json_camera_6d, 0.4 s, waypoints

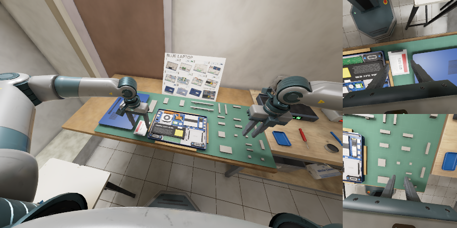R 377 95 552, 0 65 76, 98 16 -14, 31. L -178 63 663, 0 66 75, -98 -16 14, 77. Base. Camera 600, 0 -65 -76
{"right": {"position": [0.377, 0.095, 0.552], "rotation": [0.215, -0.740, 0.638, 0.977, 0.164, -0.139], "gripper": 0.031}, "left": {"position": [-0.178, 0.063, 0.663], "rotation": [-0.213, 0.738, -0.641, -0.977, -0.160, 0.140], "gripper": 0.077}, "base": [0.000, 0.000, 0.000]}

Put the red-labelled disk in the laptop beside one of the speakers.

{"right": {"position": [0.377, 0.095, 0.553], "rotation": [0.216, -0.740, 0.638, 0.976, 0.164, -0.139], "gripper": 0.031}, "left": {"position": [-0.176, 0.076, 0.678], "rotation": [-0.213, 0.738, -0.641, -0.977, -0.161, 0.140], "gripper": 0.077}, "base": [0.000, 0.000, 0.000]}
